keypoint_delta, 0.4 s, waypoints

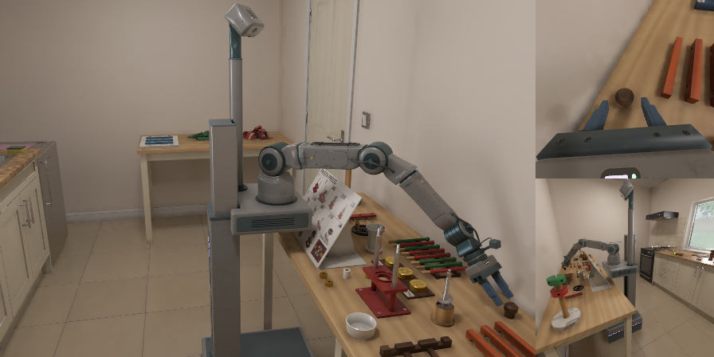R 714 708 1146, 45 69 -57, -78 0 -63, 58. Base. Camera 760, 0 29 96, 100 -1 0

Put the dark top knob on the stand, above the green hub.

R513521481470499475533500525 B500500500
